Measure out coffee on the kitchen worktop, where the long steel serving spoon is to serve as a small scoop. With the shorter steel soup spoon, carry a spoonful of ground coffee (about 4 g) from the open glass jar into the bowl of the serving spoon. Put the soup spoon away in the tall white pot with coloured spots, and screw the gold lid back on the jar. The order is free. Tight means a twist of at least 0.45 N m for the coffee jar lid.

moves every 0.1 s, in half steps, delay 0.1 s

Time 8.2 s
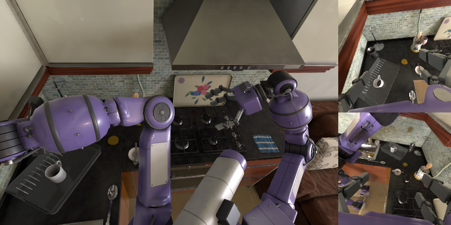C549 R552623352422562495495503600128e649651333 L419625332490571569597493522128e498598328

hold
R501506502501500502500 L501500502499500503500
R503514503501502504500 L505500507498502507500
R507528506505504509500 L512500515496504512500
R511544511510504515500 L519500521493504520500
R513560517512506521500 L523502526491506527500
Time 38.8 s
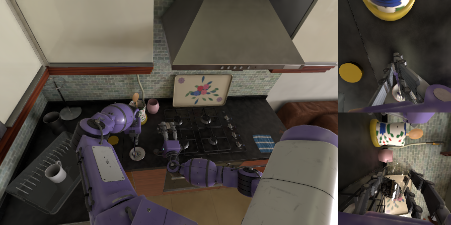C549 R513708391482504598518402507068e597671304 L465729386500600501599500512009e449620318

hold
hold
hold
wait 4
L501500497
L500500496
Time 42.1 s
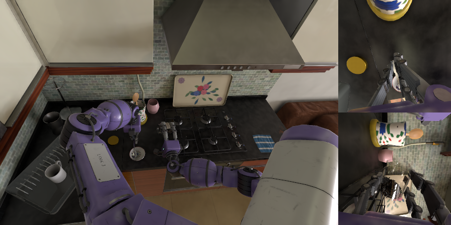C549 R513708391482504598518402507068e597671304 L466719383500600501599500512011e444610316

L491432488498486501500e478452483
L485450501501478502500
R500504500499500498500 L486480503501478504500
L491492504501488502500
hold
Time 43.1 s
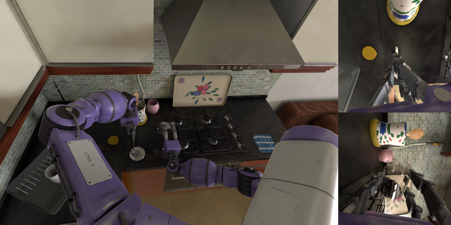C549 R513708391482504598517402507068e597671304 L463704382497600502596502527006e438600313

L501556519499510498500
L502564521499512498500
L502560521499512498500
L499544515499510498500
L501528508
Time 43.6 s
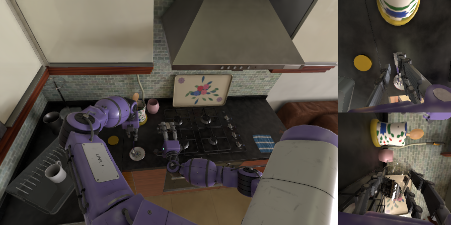C549 R513708391482504598517402508068e597671304 L463718386499600500598501518025e445612317

L500514504502502499500
L501504502
hold
hold
hold
L502508499503502501500e501494502
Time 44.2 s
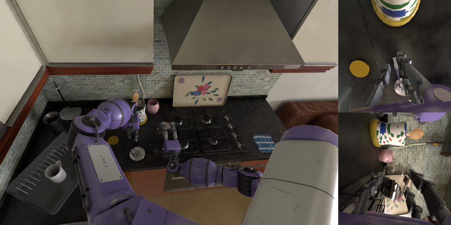C549 R513708391482504598517402507068e597671304 L463722388500600500599500515025e447616317

L505518496507504502500
L507522495507504502500
L504522499505502502500
L502520499503502501500
L501516497
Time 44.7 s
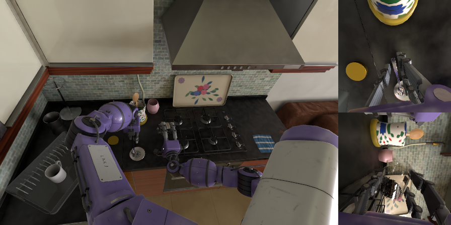C549 R513708391482504598517402507068e597671304 L464726387499600505599501513025e447617317

L500508500
hold
hold
L500500500500500500482
hold
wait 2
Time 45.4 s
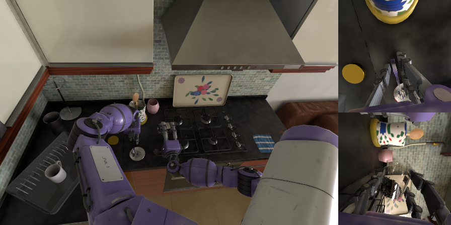C549 R513708391482504598517402507068e597671304 L464729387499600505599501512025e447618317

hold
hold
hold
L500498500500500500497
hold
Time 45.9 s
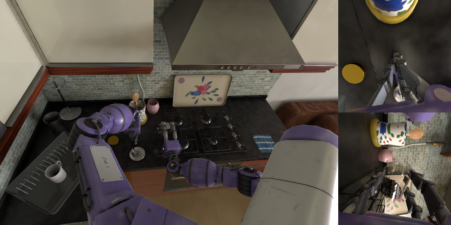C549 R513708391482504598517402507068e597671304 L464729387499600505599501512009e447618317

hold
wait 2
L500490500
L499476498
L500450494
L501430485e472442487
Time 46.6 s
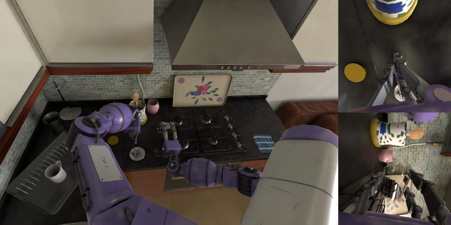C549 R513708391482504598517402507068e597671304 L464726387499600505599501512009e446616317

L502414482500498500500e470432484
L500412483500494500500e471436481
L494430490498486501500
L486456497499478503500
L482476505501472504500
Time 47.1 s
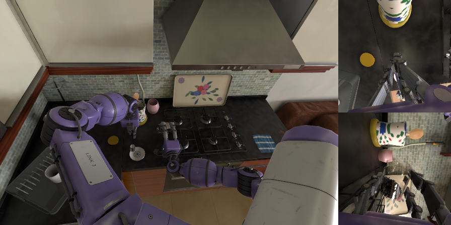C549 R513708391482504598517402507068e597671304 L464705383498600506598501518009e439600312

L479484508502468506500
L479488506502466506500
L481488505502466506500
L480488503502466506500
L481488501504466505500e500486500
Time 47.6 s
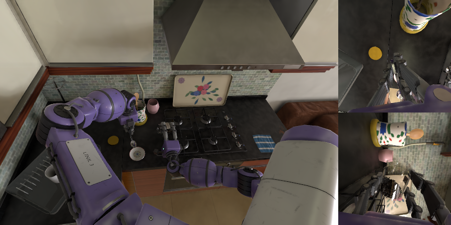C549 R513708391482504598517402507068e597671304 L458701385492599506589505546009e438598312

L484488498504466505500e501486502
L486488497502466506500e503488501
L488488496502466506500e503488501
L489488494502466506500e502488499
L490488491502466506500e503490501
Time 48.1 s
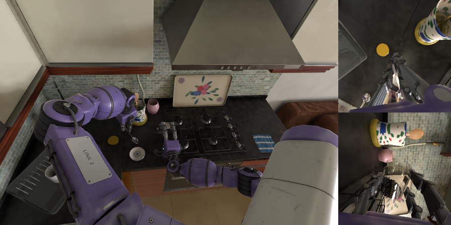C549 R513708391482504598517402507068e597671304 L454697384485599506569506572009e438594312

L493486492504466505500e502488499
L495490487503464503500
L497488486501464504500
L499488487502466506500
L501488487502466506500
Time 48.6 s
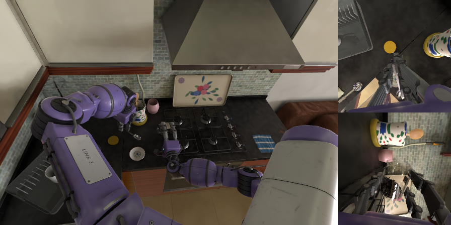C549 R513708391482504598517402507068e597671304 L452694381479598502540507591009e438592312

L502488484502466506500
L505488485502466506500
L509488484502466506500e506488504
L511488485501466504500e508486505
L514488486503466503500
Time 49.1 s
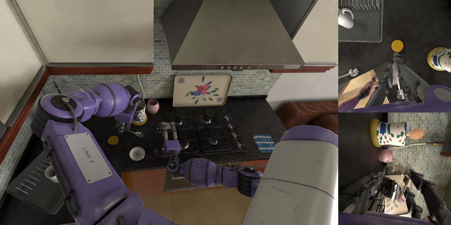C549 R513708391482504598517402507068e597671304 L453691377474596497508505600009e439589312

L516488485504466505500
L520492484502466506500
L523492487502466506500
L534492493501470508500
L545496500499476509500
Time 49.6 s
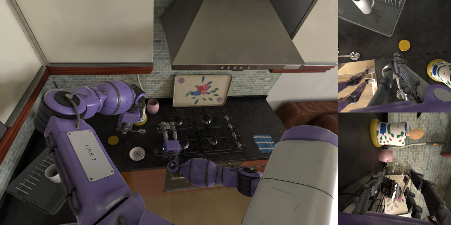C549 R513708391482504598517402507068e597671304 L458688373471595491475501597009e442587314

L557502510496484512500e559506542
L562506517495492515500
L550504517496498512500
L530504510497500508500
L512502504
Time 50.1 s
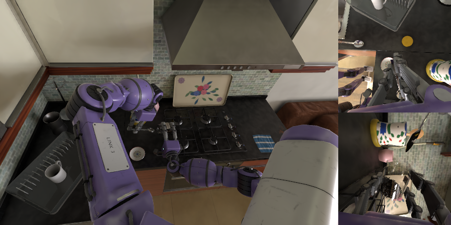C549 R513708391482504598517402508068e597671304 L472688376462591485463500593009e456590324

L502502499500500500500
hold
L500500500
L503500501
R500500500501500497500 L508508503
